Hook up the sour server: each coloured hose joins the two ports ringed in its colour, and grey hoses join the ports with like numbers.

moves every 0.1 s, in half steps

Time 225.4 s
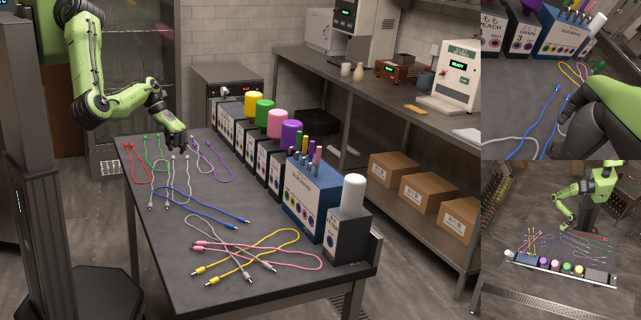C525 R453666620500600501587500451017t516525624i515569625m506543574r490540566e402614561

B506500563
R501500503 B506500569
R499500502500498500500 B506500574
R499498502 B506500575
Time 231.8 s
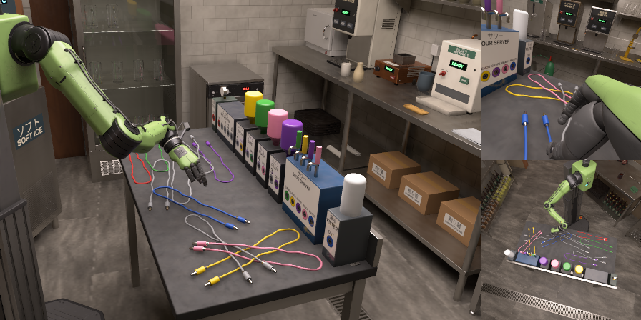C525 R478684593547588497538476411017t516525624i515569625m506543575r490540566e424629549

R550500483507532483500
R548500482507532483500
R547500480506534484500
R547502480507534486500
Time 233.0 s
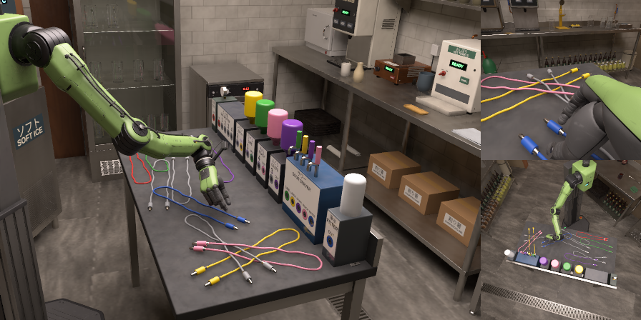C525 R497699583554582481482489402017t516525624i515569625m506543575r490540566e426637571

hold
hold
R517504499502502501500t499497500i500502500
R535512497506504502500
R542518494508502503500
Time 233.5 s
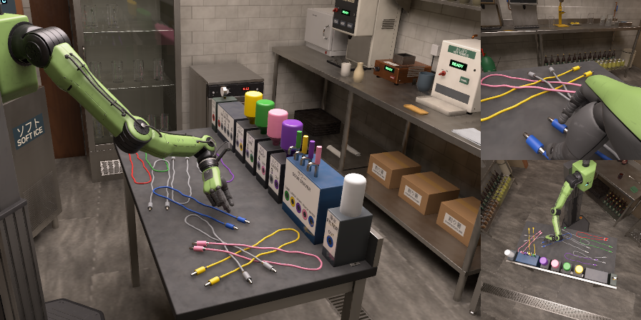C525 R499700583553583482481491402019t515523624i515570625m506543575r490540566e427636575

R538522494508502503500
R532522492509500501500
R523522494509500501500
R518522495509500501500
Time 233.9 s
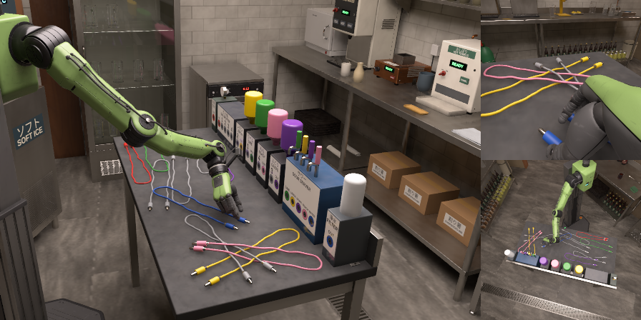C525 R508705581551585487480497402021t515522624i515571625m506543575r490540566e430635582

R512524496507498500500
R507522497506498502500
R501518498504498501500
R500510500
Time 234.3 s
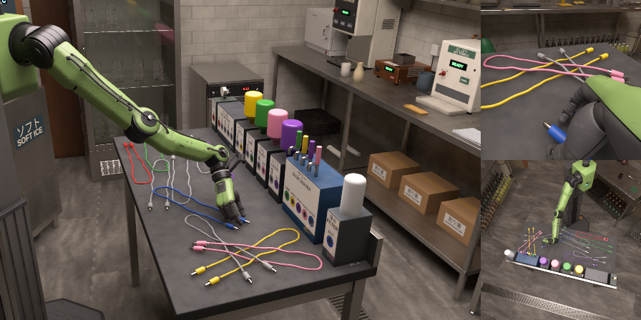C525 R510710581551586492481502402021t515522624i515571625m506543575r490540566e430634586

hold
hold
R500504500500500500500
R500508500
R500508500502500501500
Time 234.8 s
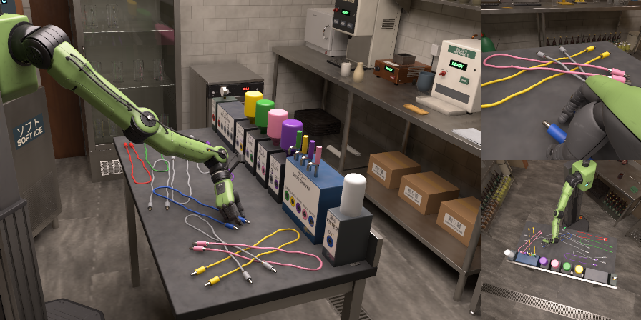C525 R510711581551586492481502402020t515522624i515571625m506543575r490540566e430634586

Ri499502501
hold
Rt500501500
Rt500505500i499498500
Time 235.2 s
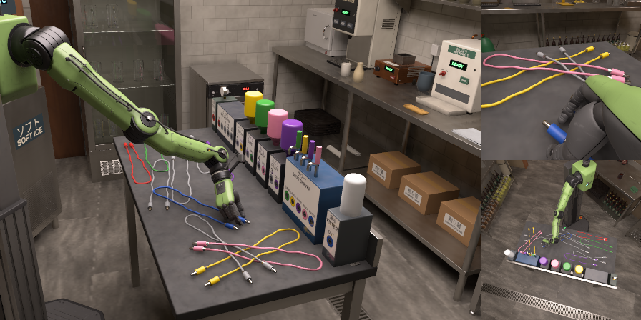C525 R510710581551586492481502402020t515522624i515571625m506543575r490540566e430634586

Ri499496500
Rt500505500i500496500
Rt500504500i500496500
Rt500504500i500495500
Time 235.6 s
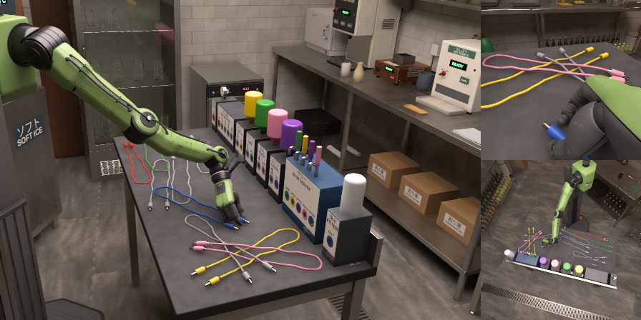C525 R509710580551586492481502402013t515528624i515569625m506543575r490540566e430635586

Rt500504500
Rt500504500i500495500
Rt500504500i500494500
Rt500504500i500493500
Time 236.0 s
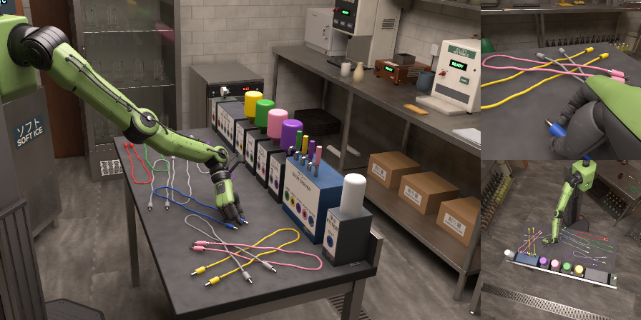C525 R509710580551586492481502402007t515533624i516566626m506543575r490540566e430634586

Rt500504500i500492499
Rt499500500i501491499
Rt500504499i500492498m500500499
Rt501512496i501486496m500500497r500500498
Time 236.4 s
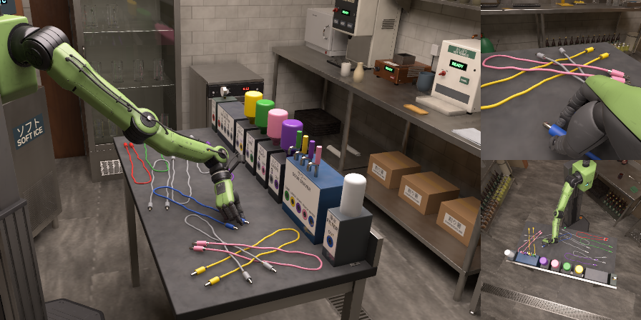C525 R510710580551586492481502402005t515533625i516562626m506543574r490540566e430634586

Rt502520493i502481493r500500497
Rt502520492i503481492m500500497
Rt503519493i504480493m500500497r500500497
Ri503480493m500500497r500500497
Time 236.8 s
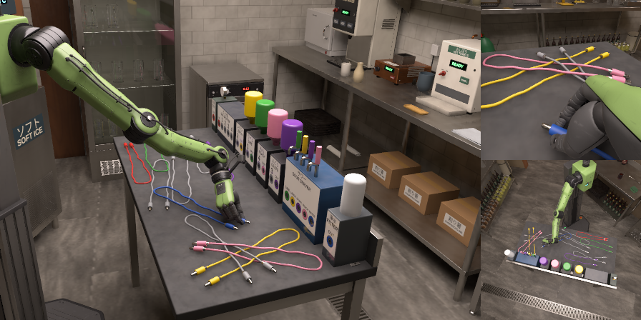C525 R510711581551586492481502402001t515536624i517562626m506544570r491540562e430635586

Rm500500497
Rm500500497r500500497
hold
R499496502500500500500m500500497r500501497
